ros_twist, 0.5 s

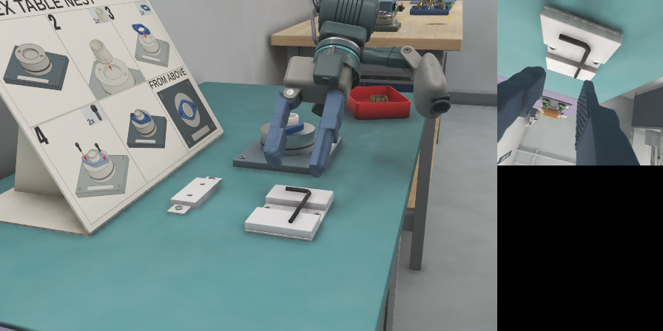R 401 325 64, -29 70 -65, -91 -41 -3, 40. Camera 19 829 297, 65 -67 -35, -72 -69 -2

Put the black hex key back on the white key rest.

twist: {linear: {x: 0.051, y: -0.118, z: 0.107}, angular: {x: -0.23, y: -0.05, z: -0.03}}
gripper: {position: 0.040}
